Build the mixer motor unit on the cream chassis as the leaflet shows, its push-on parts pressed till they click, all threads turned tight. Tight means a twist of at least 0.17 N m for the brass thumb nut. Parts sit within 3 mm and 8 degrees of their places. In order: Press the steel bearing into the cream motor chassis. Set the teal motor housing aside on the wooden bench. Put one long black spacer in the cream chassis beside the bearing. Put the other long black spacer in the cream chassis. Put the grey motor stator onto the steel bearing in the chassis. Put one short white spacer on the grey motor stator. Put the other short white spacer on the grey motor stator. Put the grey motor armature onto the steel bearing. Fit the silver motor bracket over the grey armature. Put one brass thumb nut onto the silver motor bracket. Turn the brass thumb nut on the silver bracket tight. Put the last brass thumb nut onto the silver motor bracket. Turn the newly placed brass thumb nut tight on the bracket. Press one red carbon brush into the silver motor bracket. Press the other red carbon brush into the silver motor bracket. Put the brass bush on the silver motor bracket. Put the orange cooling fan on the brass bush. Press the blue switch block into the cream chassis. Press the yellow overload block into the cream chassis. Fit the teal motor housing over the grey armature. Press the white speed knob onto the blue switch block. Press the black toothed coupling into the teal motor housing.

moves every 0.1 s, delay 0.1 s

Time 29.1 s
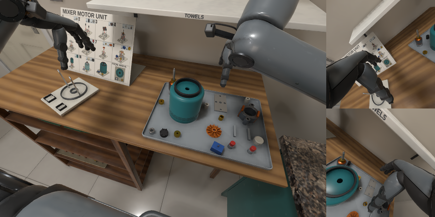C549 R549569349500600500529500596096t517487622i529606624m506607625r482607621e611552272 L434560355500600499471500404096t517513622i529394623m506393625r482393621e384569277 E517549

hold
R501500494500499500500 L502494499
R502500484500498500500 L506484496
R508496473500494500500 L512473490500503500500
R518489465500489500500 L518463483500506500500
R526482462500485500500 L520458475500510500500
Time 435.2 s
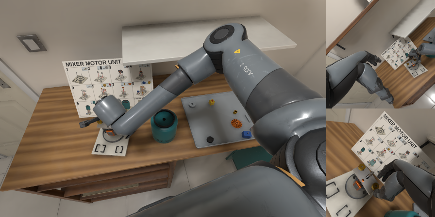C554 R449637335500600500467500594035t516521624i526573625m506573625r487540567e539551331 L396527283500600500500500400096t517513622i529394623m506393625r482393621e377547203 E480554

R500511500e496506499
R500507500
R500502500
hold
hold
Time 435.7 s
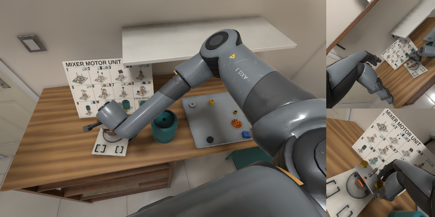C554 R449642335499600500467500594035t516521624i526573625m506573625r487540567e538554331 L396527283500600499500499400096t517513622i529394623m506393625r482393621e377547203 E480554

Rt500504500i500497500m500497500
R500501500t500510500i499491500m500492500
Rt500507500i499493500m500494500
Rt501507499i500497499m500497499r500500499
Rt502514496i500494498m500494498r500500497
Rt502522493i499491497m500491496
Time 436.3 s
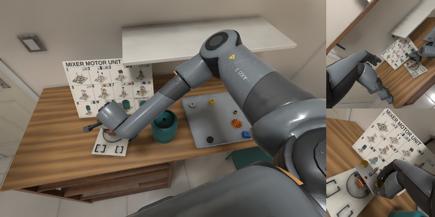C554 R449642335499600500467500594022t516528624i525566625m506566624r487540567e538554331 L396527283500600500500500400096t517513622i529394623m506393625r482393621e376547203 E480554

Rt502522493m500491497r500500497
Rt502521493i499491497m500492497r500500497
Rt503525490i499488496m500490496r500500497
Rt505537481i498481493m500484492r500500497
R500499502500501500500t506539480m500483492r500500497
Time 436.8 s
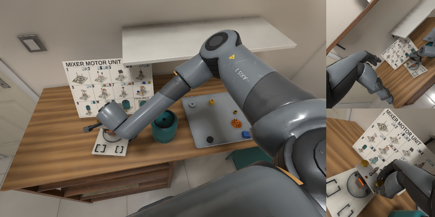C554 R449642335499600500467500594016t517531623i525564624m506564623r487540562e538554331 L396527283500600500500500400096t517513622i529394623m506393625r482393621e376547203 E480554

R500499502500508500500t506539480i498480493m500482492
R500500502500515500500r500501498
R500500502500518500500i498480492r500501498
R501500502501519500500e487505497
R501500502501519500500
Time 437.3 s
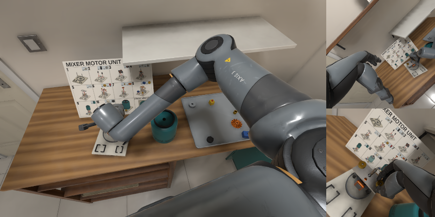C554 R449642335499600500484500599014t514532623i525563624m506564623r487541558e535557330 L396527283500600500500500400096t517513622i529394623m506393625r482393621e377547203 E480554

R501500502500519500500m500481491r500501499
R502500502500520500500t512539479
R502500501500519499500
R502500501500514499500
R502500501500510500500
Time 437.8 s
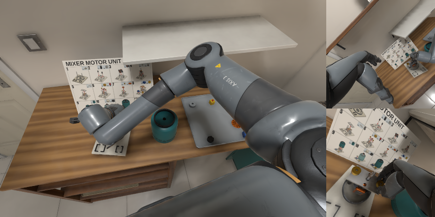C554 R449641335499600500518500598014t511532622i525561623m506564624r487542557e528560327 L396526283500600500500500400096t517513622i529394623m506393625r482393621e377546203 E480554

R503500501500508500500t514540479i499483493r500501500
R501500500500499500500
hold
hold
hold
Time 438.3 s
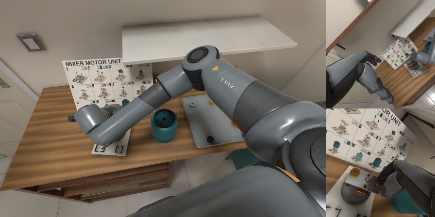C554 R449641335499600501523500597014t513532623i525562623m506564624r486543557e527561327 L396526283500600500500500400096t517513622i529394623m506393625r482393621e377546203 E480554

Rt514540479
R501500500500500500500t511532486i499486495m500485493
R501499500500498500500t504511497i500495499m500495498
R501499500500497500500t499500500i500501500m500501500
Rt500499500m500501500
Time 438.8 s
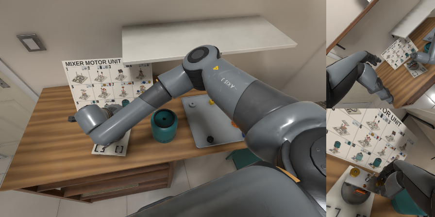C554 R449641335499600501521499598015t513532623i525562624m506564624r486543557e528561327 L396526283500600500500500400096t517513622i529394623m506393625r482393621e377546203 E480554

R501499500t500499500i500502500m500502500
R501498500t500499500i500502500m500502500
Rt501494500i501506500m500505500r500499502
R500498500t503489500i501511500m500507500r500499505
Rt504491500i501509500m500505500r500497507
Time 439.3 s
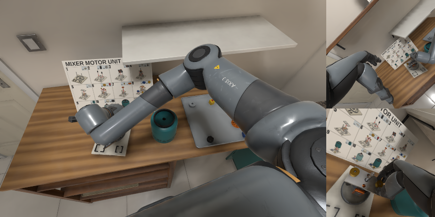C554 R449641335499600501520499598023t513528623i525566624m506568624r486543557e528561327 L396526283500600500500500400096t517513622i529394623m506393625r482393621e377546203 E480554

Rt503496500i500504500r500498507
Ri500499500r500499505
Rr500500503
hold
hold
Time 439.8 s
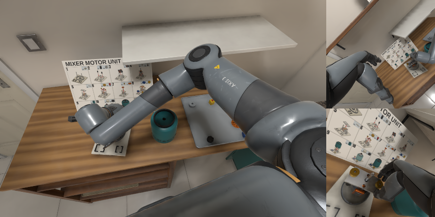C554 R449641335499600501520499598036t516520623i526573624m506573624r487540566e528561327 L396526283500600500500500400096t517513622i529394623m506393625r482393621e377546203 E480554

hold
R500490500i500500501
R500478501t500502501i500499501m500498501
R504466504500498500500t500504500i500496500m500496500e510479506
R510459506500495500500t500505500i499494500m500496500e518473508
R525462511500490500500t500505500i499494500m500495500e536472510
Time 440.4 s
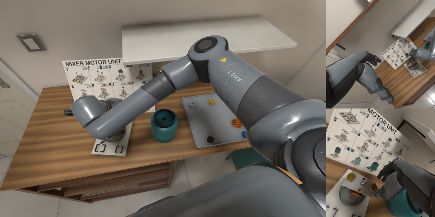C554 R450630336499600501518499598031t516522624i526571625m506570625r487540566e530556329 L396527283500600500500500400096t517513622i529394623m506393625r482393621e377546203 E480554

R540472514499486500500t500504500i500495500m500495500e555475509
R550484516499485500500t500504500e565480504
R554493516500484500500t501503499i500497499m500498499e568483497
R555501515500484499500t502517495i499491497m500493497r500500498e567487490
R554504512499485499500t500502500i500499500m500499500r500500501e565491483
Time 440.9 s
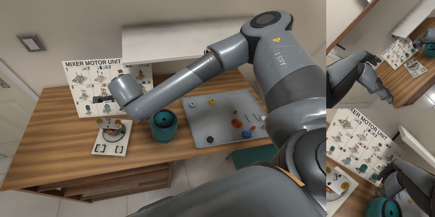C554 R473620344499600501491499600019t517529623i525564624m506565624r487540566e558544331 L396527283500600500500500400096t517513622i529394623m506393625r482393621e376546203 E480554

R554505510499486500500t501513496i500494498m500494498r500500499e564491476
R555505508500486500500t499493503i500505502m500503502r500500501e561489470
R556505506500487500500e557489464
R557505503500488500500r500500501e553490458
R556506501500488500500e546489455
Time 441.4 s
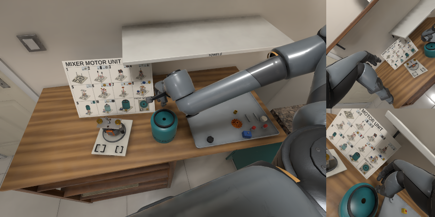C554 R502622349499600500466499594015t517532624i525564625m506563624r487540566e592538318 L396527283500600500500500400096t517513622i529394623m506393625r482393621e376546203 E480554

R556506499499489500500
R555506497499490500500
R555506495500490500500
R555507493500490500500
R556507492500491500500
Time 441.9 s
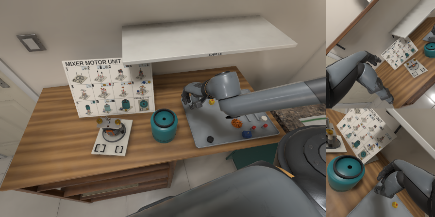C554 R532625348499600500447500585018t517530624i525564625m506564625r487540567e613532292 L396526283500600499500499400096t517513622i529394623m506393625r482393621e377546203 E480554

R555507493500491500500
R553507493499491500500
R540506495499493500500
R527504498500495500500
R519504499500496500500
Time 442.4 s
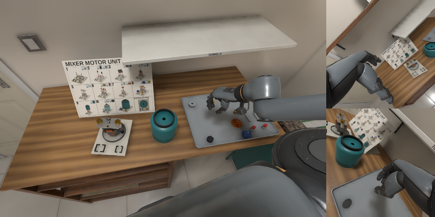C554 R558629345499600500435499576018t517530624i525564625m506564625r487540567e617525273 L396526283500600500500500400096t517513622i529394623m506393625r482393621e376546203 E480554

R519504499500496500500
R520503498500496499500e494487502
R520502498500497499500
R517501499500498499500e488481510
R511501500500497500500e485480515
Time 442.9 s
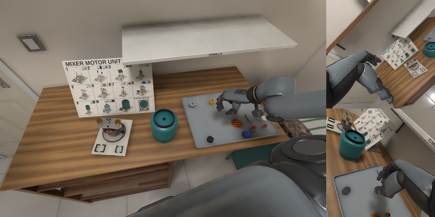C554 R568630344499600500430499572018t517530624i525564625m506564625r487540567e615519272 L396526283500600500500500400096t517513622i529394623m506393625r482393621e376546203 E480554

R505502499500497500500e486485516
R506502500500498500500e490491511
R508502500500498500500e493495507
R509502499499497500500e495496506
R510502499e496498505
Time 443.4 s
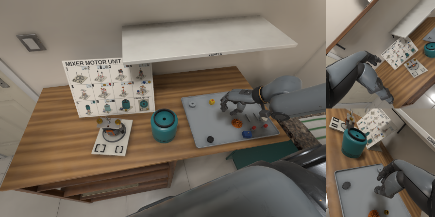C554 R573631344499600500427499568018t517530624i525564625m506564625r487540567e609512278 L396526283500600499500499400096t517513622i529394623m506393625r482393621e377546203 E480554

R509502499500498500500e497498504
R509501499500498500500
R509501499500498500500
R509502500500498500500
R518503500500495500500
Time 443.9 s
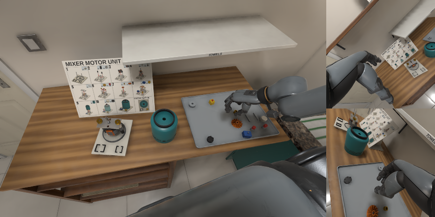C554 R578632343499600500424500565018t517530624i525564625m506564625r487540567e607511281 L396526283500600500500500400096t517513622i529394623m506393625r482393621e377546203 E480554

R536507501500491500500
R550510501500487500500
R555512502500484500500
R555512504500483500500
R554513505500483501500
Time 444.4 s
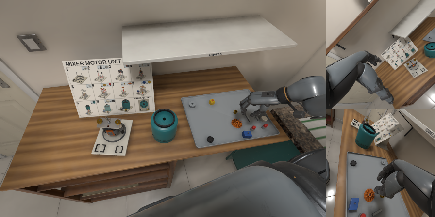C554 R600636344499600500412500547018t517530624i525564625m506564625r487540567e609516285 L396526283500600500500500400096t517513622i529394623m506393625r482393621e377546203 E480554

R554513506500483500500
R556515504500483499500
R553519503500484499500
R544525503500486499500
R533525504500489499500
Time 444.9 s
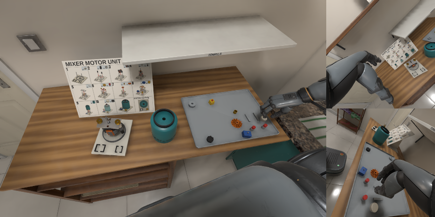C554 R627645347499600500402499519018t517530624i525564625m506564625r487540567e621550279 L396526283500600500500500400096t517513622i529394623m506393625r482393621e376546203 E480554

R519522504500493499500
R508517503500495499500
R502509502
R501502501
R502499500
